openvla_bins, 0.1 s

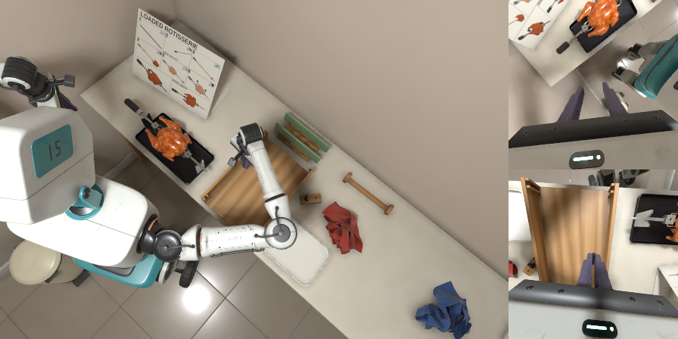R -32 -21 1182, -8 32 94, -69 -70 18, 7. L -574 -168 1000, -5 24 97, 36 91 -20, 46. Base. Camera 1286, 9 -32 -94

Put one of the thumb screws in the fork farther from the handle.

109 123 128 131 117 98 0 128 128 128 128 128 128 92 128 128 128
